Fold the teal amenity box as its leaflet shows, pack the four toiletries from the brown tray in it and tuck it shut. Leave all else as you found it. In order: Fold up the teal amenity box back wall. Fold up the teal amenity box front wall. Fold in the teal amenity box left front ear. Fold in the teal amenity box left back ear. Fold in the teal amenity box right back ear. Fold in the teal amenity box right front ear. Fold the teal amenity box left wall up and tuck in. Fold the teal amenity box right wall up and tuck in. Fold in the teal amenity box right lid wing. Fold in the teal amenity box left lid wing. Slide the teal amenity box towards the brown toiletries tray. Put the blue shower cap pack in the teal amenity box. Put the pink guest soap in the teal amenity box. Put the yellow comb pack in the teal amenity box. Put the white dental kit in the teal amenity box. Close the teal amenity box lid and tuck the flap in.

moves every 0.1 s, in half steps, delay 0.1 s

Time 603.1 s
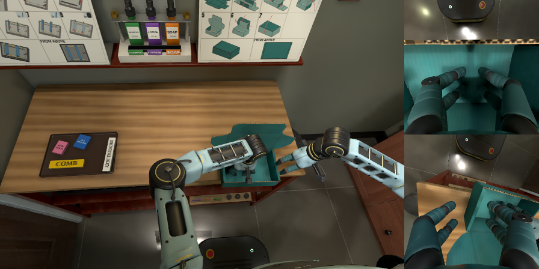C562 R593686323473596502411476460054t519465631i519535631m481535631r481465631e670643280 L551711326499600500400499498020t519519630i519483630m481483629r481517630e485638292

R559474522528440551500 Li500495501m500495501
R550474535534444553500
R544476549539446554500
R536480559541446554500
R524488568546448550500
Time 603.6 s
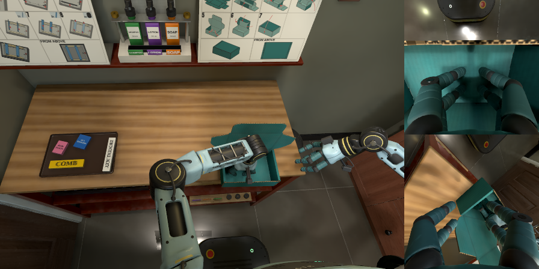C562 R605680329437578500453463420054t519465631i519535631m481535631r481465631e682638265 L551711326500600500400500498021t519519630i519482629m481482629r481518630e485638292

R512498578551452547500
R501504593559454543500
R493508599558460539500
R489506571542472526500
R491504535
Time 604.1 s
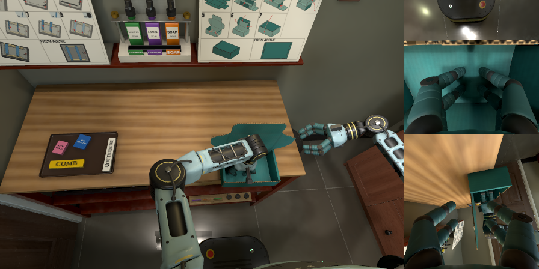C562 R608678347414551497498491400054t519465631i519535631m481535631r481465631e672648274 L551711326499600500400499498022t519520630i519482629m481481629r481518630e485638292

hold
hold
R496500499
hold
hold
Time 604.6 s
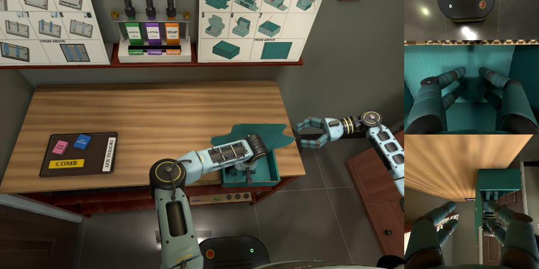C562 R607679352412547497504500400054t519465631i519535631m481535631r481465631e668650278 L551711326499600500400499498022t519520630i519482629m481481629r481518630e485638292

R498500499
R497500497
hold
hold
hold
R478500535
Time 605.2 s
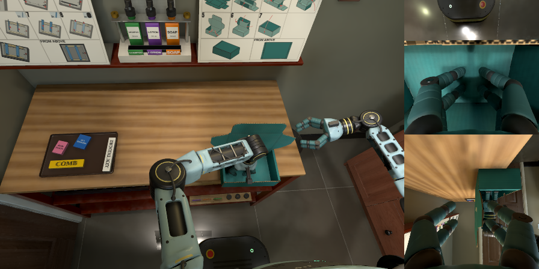C562 R607679351412547497504500400054t519465631i519535631m481535631r481465631e668650278 L551711326499600500400499498022t519520630i519482629m481481629r481518630e485638292

R456500563
R434500556
R427500521
R445498473
R470498440
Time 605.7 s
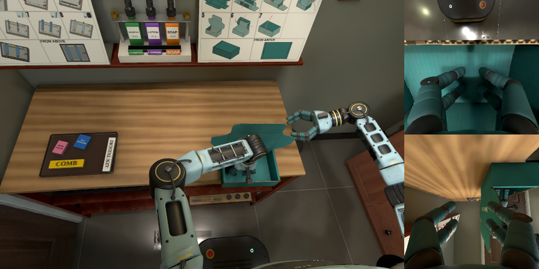C562 R598679360412547496504500400054t519465631i519535631m481535631r481465631e659650286 L551711326500600500400500498022t519519630i519482629m481481629r481518630e485638292

R487500427
R490500430
R484500438m500501500
R476498446
R468498457
